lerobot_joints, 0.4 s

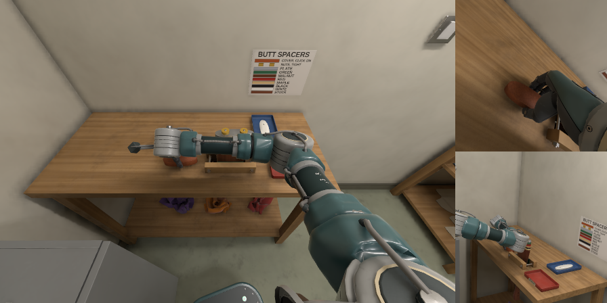R joints 68 21 -80 97 33 -90 83, 591 26 847, 0 -1 -100, 98 -21 0, 37, tips 13 19 124, 21 71 125, 4 71 125, -13 70 122, -27 86 110. Torso joints 646. Base. Head -18 48. Camera 138 -17 1365, 63 -21 -75, -30 -95 1
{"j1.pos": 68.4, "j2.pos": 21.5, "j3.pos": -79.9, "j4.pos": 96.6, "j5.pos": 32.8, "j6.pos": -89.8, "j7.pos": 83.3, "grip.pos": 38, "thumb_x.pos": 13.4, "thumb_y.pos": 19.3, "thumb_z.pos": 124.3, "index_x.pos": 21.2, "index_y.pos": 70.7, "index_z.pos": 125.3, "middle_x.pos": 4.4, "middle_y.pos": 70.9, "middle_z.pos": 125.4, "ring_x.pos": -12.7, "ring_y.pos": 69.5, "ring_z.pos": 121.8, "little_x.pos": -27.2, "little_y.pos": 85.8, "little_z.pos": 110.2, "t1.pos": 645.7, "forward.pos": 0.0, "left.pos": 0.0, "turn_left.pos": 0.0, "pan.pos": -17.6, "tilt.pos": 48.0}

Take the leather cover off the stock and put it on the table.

{"j1.pos": 67.3, "j2.pos": 21.3, "j3.pos": -80.4, "j4.pos": 96.0, "j5.pos": 31.7, "j6.pos": -88.8, "j7.pos": 83.6, "grip.pos": 22, "thumb_x.pos": 16.3, "thumb_y.pos": 43.3, "thumb_z.pos": 118.3, "index_x.pos": 21.2, "index_y.pos": 59.5, "index_z.pos": 122.5, "middle_x.pos": 4.3, "middle_y.pos": 64.9, "middle_z.pos": 123.6, "ring_x.pos": -12.6, "ring_y.pos": 65.2, "ring_z.pos": 120.8, "little_x.pos": -27.8, "little_y.pos": 89.2, "little_z.pos": 108.9, "t1.pos": 645.7, "forward.pos": -0.1, "left.pos": 0.0, "turn_left.pos": 0.0, "pan.pos": -17.5, "tilt.pos": 48.0}
